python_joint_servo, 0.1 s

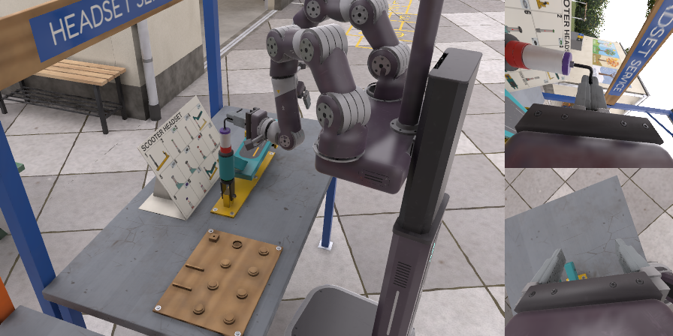R joints 10 35 46 75 -66 35 -41, 451 -376 211, 2 -54 -84, -100 -2 0, 94. L joints -29 35 56 105 24 -105 -83, 467 65 338, 100 -10 1, -1 1 100, 5. Torso joints 840. Base. Camera -263 1145 1008, 43 -71 -55, -86 -51 -1
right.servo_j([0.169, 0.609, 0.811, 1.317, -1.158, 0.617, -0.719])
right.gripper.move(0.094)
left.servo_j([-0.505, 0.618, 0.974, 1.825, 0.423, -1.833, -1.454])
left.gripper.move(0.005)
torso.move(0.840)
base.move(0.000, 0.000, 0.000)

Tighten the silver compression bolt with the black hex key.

right.servo_j([0.169, 0.608, 0.812, 1.318, -1.158, 0.617, -0.718])
left.servo_j([-0.455, 0.613, 0.985, 1.840, 0.318, -1.862, -1.475])
left.gripper.move(0.000)
